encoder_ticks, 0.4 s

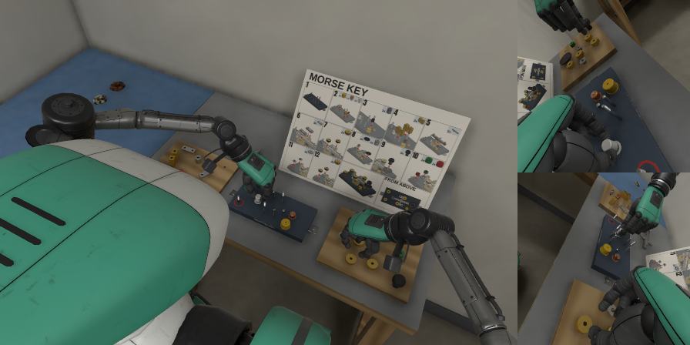R joints 72 75 -76 108 111 -59 -53, 431 -240 77, 0 0 -100, 23 97 0, 10, tips 16 29 124, 15 65 125, 6 43 74, -10 40 66, -21 39 59. L joints 95 36 -108 88 122 -46 -55, 491 41 40, 0 0 -100, 0 100 0, 2, tips 15 -35 124, 16 -59 125, 7 -45 63, -10 -43 56, -22 -42 50. Torso joints 284. Base. Camera -45 -220 849, 58 28 -77, 44 -90 1
2870,2905,1178,3281,3311,1379,1440,10,16,29,124,15,65,125,6,43,74,-10,40,66,-21,39,59,3128,2459,820,3045,3434,1523,1420,2,15,-35,124,16,-59,125,7,-45,63,-10,-43,56,-22,-42,50,284,0,0,2048

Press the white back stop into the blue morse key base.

2870,2904,1178,3280,3311,1379,1439,11,15,29,124,15,65,125,6,43,74,-10,40,65,-21,39,59,3122,2457,820,3042,3431,1526,1417,0,18,-62,113,21,-32,113,6,-45,63,-10,-43,56,-21,-41,51,284,0,0,2048
